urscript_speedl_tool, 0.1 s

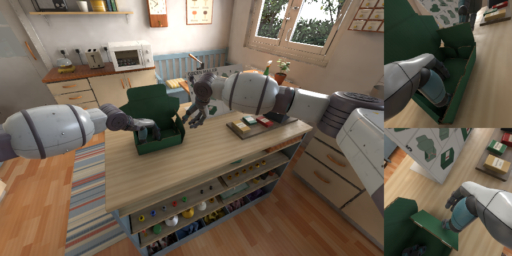R -21 467 654, -66 75 -2, 66 59 47, 36, tips 21 30 153, 30 87 155, 5 86 155. L -204 526 568, 14 99 -2, -37 4 -93, 56, tips 24 -22 153, 30 -98 155, 6 -98 154. Base. Head -19 38. Camera 550, 0 61 79, 100 0 0

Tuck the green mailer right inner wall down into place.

speedl(in_tool([0.007, -0.092, 0.066, 0.00, 0.00, 0.00]), a=5) # right
rq_move(176) # right
set_thumb([0.000, 0.000, 0.000]) # right
set_index([0.000, 0.000, 0.000]) # right
set_middle([0.000, 0.000, 0.000]) # right
speedl(in_tool([0.000, 0.000, 0.000, 0.00, 0.00, 0.00]), a=5) # left
rq_move(167) # left
set_thumb([-0.010, 0.016, 0.008]) # left
set_index([0.000, 0.000, 0.000]) # left
set_middle([0.000, 0.000, 0.000]) # left
set_base([0.000, 0.000, 0.00])
set_head([0.00, 0.00])
